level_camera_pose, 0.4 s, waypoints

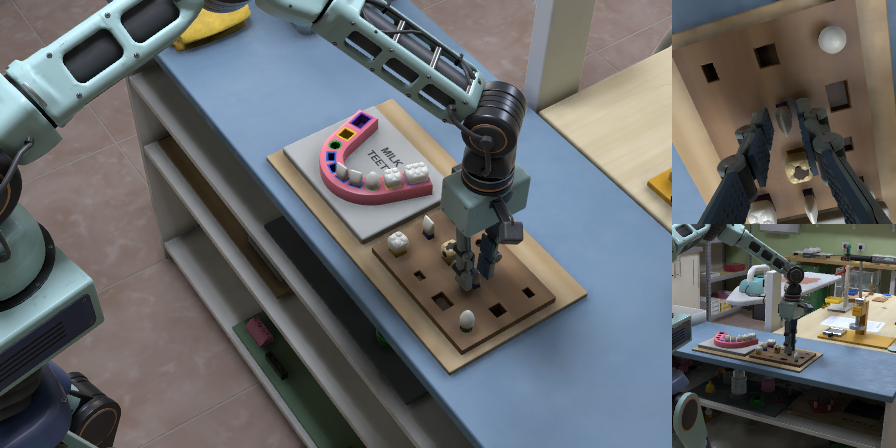R 166 1185 941, 0 100 1, -84 0 -53, 24. Base. Camera 1239, -1 76 65, 100 2 0
R541796485500600501416500447024 B500500500

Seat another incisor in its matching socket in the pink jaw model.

R541797485500600501416500446024
